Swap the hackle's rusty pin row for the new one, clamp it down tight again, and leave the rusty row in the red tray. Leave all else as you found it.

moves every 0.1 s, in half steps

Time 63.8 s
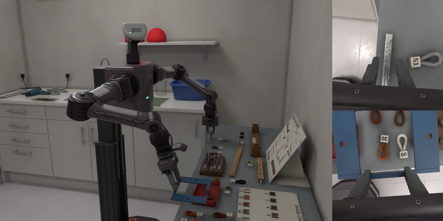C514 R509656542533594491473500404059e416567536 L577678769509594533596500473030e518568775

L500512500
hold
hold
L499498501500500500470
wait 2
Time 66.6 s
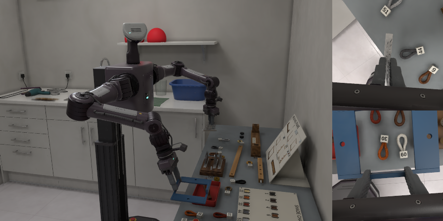C514 R509656542533594491473500404059e416567536 L573653740505598517551512415007e518563776

L489500438491548510500
L490500440490546507500
L489498441490546507500
L489498441490548507500
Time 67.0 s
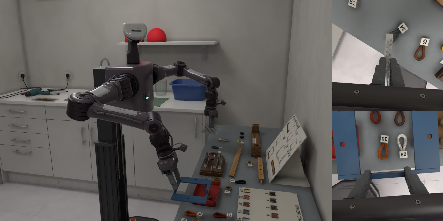C514 R509656542533594491473500404059e416567536 L571653727503600509515508402007e522563773

L489498438490548507500
L489498438490548505500
L489498441489548503500
L489498441489548503500e522494479
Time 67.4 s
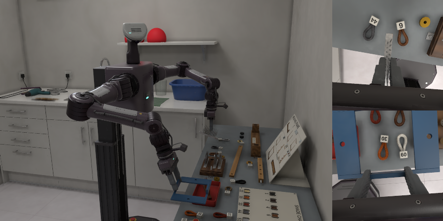C514 R509656542533594491473500404059e416567536 L569653713501600501478501403007e527563769

L490498440490548502500e526494475
L492498441489548500500e523496478
Re504504501 L489498441489546500500
L489498441490546499500
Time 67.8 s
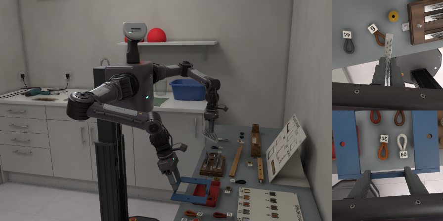C514 R509656542533594491473500404059e416567536 L567653699498600493444493418007e531562764

L489498441489548498500
L489498441486548498500
L489498441487548496500
L489498441487546496500e520496469
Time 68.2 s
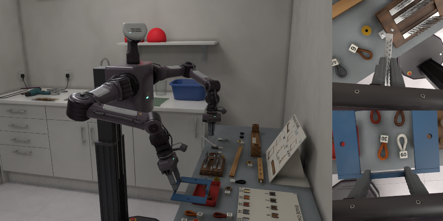C514 R509656542533594491473500404059e416567536 L565653686496599485417489445007e536563759

L490498440487546496500
L490498440487546493500
L490496440486546492500
L489496441487546491500
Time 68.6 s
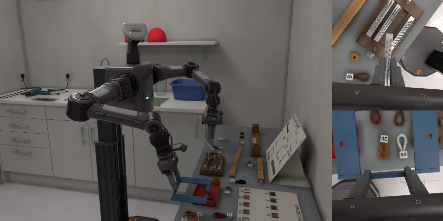C514 R509656542533594491473500404059e416567536 L563653671494597477403489479007e540562753

L490498442487546491500
L489498441485548489500
L488502443490544491500
L492514449504534496500
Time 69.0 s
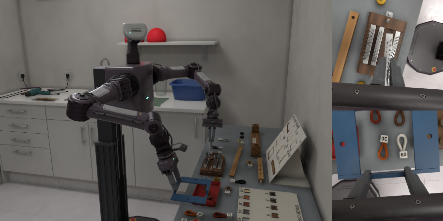C514 R509656542533594491473500404059e416567536 L561653658492595471401496515007e544563745

L495528458520522502500
L499540469534510504500
L499544480543500507500
L498536487538496505500e511502372
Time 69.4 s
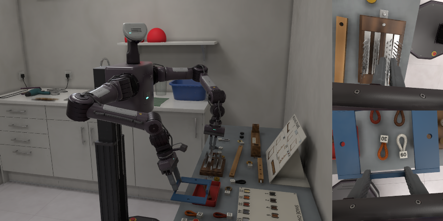C514 R509656542533594491473500404059e416567536 L561661650486599495403487523007e551564719

L497526492530498503500e500498394
L499512499517498502500e497500435
Le498500476
hold
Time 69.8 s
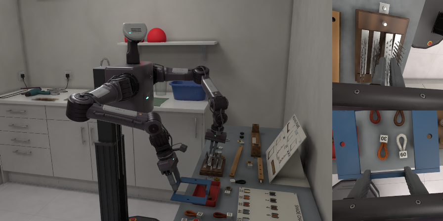C514 R509656542533594491473500404059e416567536 L560665649484598510403482519007e550563705

hold
hold
hold
L499504501501502499500
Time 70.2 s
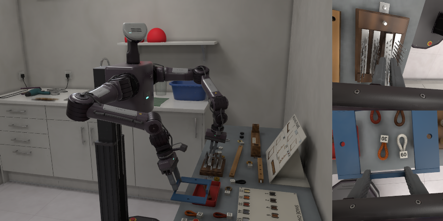C514 R509656542533594491473500404059e416567536 L561665649484598509403482519007e550563705

L499510504
L497510503
L499506501
L500504500
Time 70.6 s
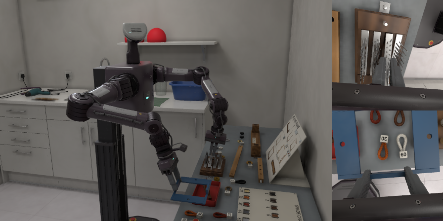C514 R509656542533594491473500404059e416567536 L561667649484598510403483519007e550564704

L501500499499500499500
L500500497497502494500
L497500500497506489500
L494502503488508484500
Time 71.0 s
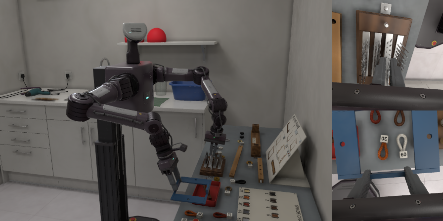C514 R509656542533594491473500404059e416567536 L561668648488599509403487522007e550564705

L493506507481508482500
L495508509475506488500
L496510510471502496500
L499512510470502503500
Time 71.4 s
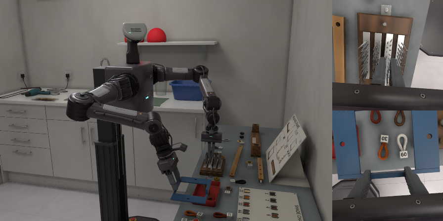C514 R509656542533594491473500404059e416567536 L560670651498600493404500527007e550565720

L499512510471502506500
L499510507473500505500
L500508506479500505500
L499506504483500504500
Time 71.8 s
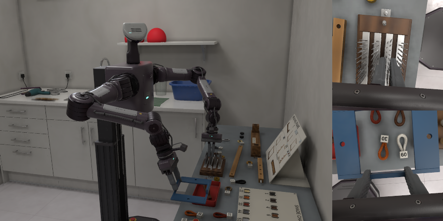C514 R509656542533594491473500404059e416567536 L560672653493596474404501527007e548568734

L499506504486500503500
L500506503
L500504503496500502500
hold
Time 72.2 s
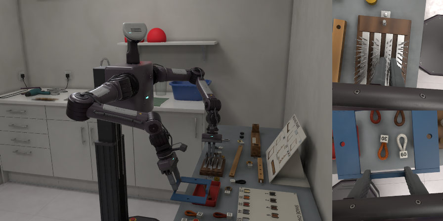C514 R509656542533594491473500404059e416567536 L560673654491594467404500527007e546570738

hold
L499502501
hold
L499498501500500500500
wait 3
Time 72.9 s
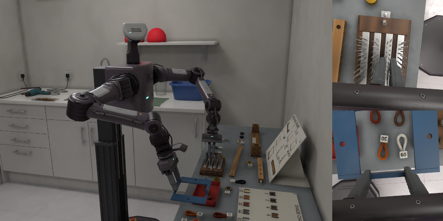C514 R509656542533594491473500404059e416567536 L560673654491594467404500527007e546570738

L499500501500500500510
L499500501500500500509
hold
hold
hold
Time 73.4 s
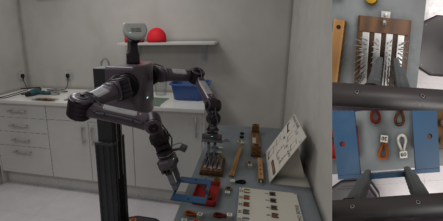C514 R509656542533594491473500404059e416567536 L560673653491594467404500527017e546570738

hold
R499496504 L499496504
R504496520 L499476504
R512496541 L499450504
R520496564 L503438511501488501500
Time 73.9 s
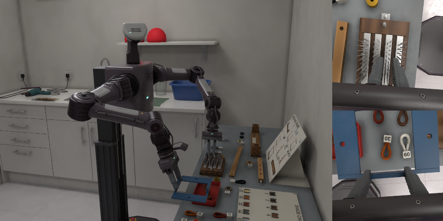C514 R511656546533594491473500404059e418567535 L560668654491594467404500527016e546567740

R525496580 L509440522504470504500
R528496591 L516462536509452508500
R531496596 L519488544510438509500
R533496598501498499500e620478488 L521502549510430509500
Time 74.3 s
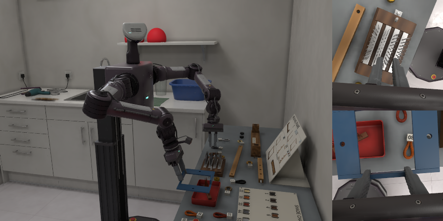C514 R517656565533594490473500404059e437564531 L564660660497596471400495492016e543564746

R533496598e629478499 L522504550509428508500e490506520
R532494595e634484514 L521504551507428507500e485500522
R528498599 L521504551506430505528e487504523
R530498598 L521506551504428504500e488510519
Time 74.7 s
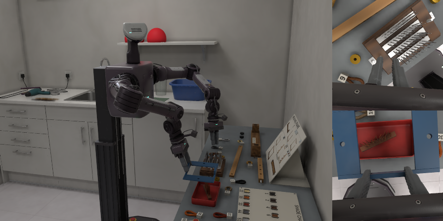C514 R524656586533594491474500404059e466560533 L569661671506597477420491441016e540565752

R531496596 L521506549503428503500e488508519
R531496596 L521504549500428503500e487506520
R531494596 L522504547497428500500
R530496598 L521504549496428499500
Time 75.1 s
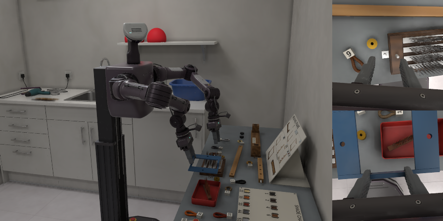C514 R532656607533594491473500404059e493560548 L574662682515597483464490407044e537567757

R531496596 L521502549496428499500
R530496595e576490594 L522502547494428497500
R530496595e568476603 L520504546493430496500
R530496595e556474605 L519504547491430495500
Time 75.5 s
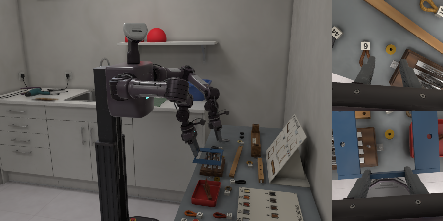C514 R538655626533594491473500404059e511558569 L579663692523597489511486402044e532569763

R528496594e544486603 L519502547490430493500
R528496591e532500592 L519502544490434493500
R529496586e523508584 L517502537490440493500
R524504574 L511500524491462495500
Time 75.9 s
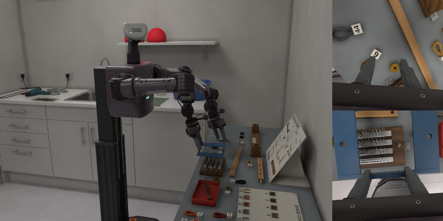C514 R546655649533594491474500404059e518557590 L584665703532595496561476425044e529570766

R518512557 L503498508497486497500
R509520535
R502526513
R499520499500500497500
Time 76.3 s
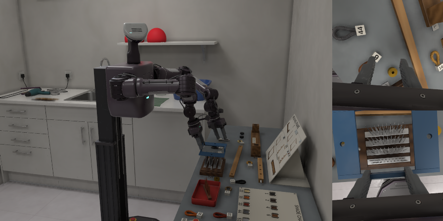C514 R549660658533594491474500404059e520562599 L585665704533594497566475429044e528570767

hold
R497498500
hold
hold
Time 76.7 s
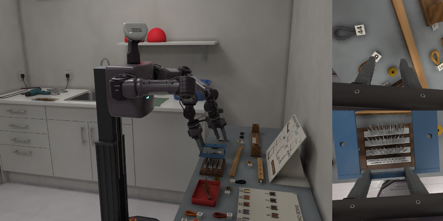C514 R549661658533594491474500404059e520562599 L585665704533594497566475429044e528570767

hold
R498496496 L497498497
R497498494 L496498496
R497498494
